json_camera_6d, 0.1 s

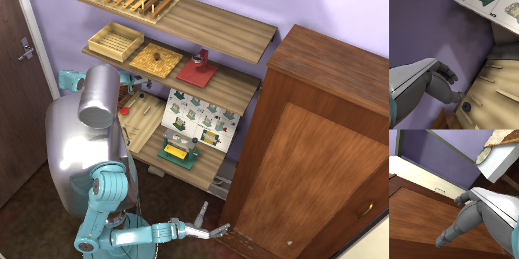R 84 335 1319, 68 -62 40, 70 71 -10, 96, tips 15 -12 123, 21 106 124, 4 106 125. L -294 -241 2010, 8 45 89, -75 61 -24, 34, tips 15 -23 125, 21 -72 126, 4 -72 125. Base. Camera 1534, 8 -63 -77
{"right": {"position": [0.084, 0.335, 1.319], "rotation": [0.219, -0.348, -0.912, 0.701, 0.706, -0.101], "gripper": 0.096, "thumb": [0.015, -0.012, 0.123], "index": [0.021, 0.106, 0.124], "middle": [0.004, 0.106, 0.125]}, "left": {"position": [-0.294, -0.241, 2.010], "rotation": [0.651, 0.650, -0.392, -0.755, 0.610, -0.242], "gripper": 0.034, "thumb": [0.015, -0.023, 0.125], "index": [0.021, -0.072, 0.126], "middle": [0.004, -0.072, 0.125]}, "base": [0.000, 0.000, 0.000]}

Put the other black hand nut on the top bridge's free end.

{"right": {"position": [0.084, 0.335, 1.319], "rotation": [0.219, -0.348, -0.912, 0.701, 0.706, -0.101], "gripper": 0.096, "thumb": [0.015, -0.012, 0.123], "index": [0.021, 0.106, 0.124], "middle": [0.004, 0.106, 0.125]}, "left": {"position": [-0.315, -0.254, 2.038], "rotation": [0.746, 0.560, -0.360, -0.663, 0.669, -0.335], "gripper": 0.033, "thumb": [0.016, -0.022, 0.125], "index": [0.021, -0.071, 0.125], "middle": [0.004, -0.072, 0.126]}, "base": [0.000, 0.000, 0.000]}
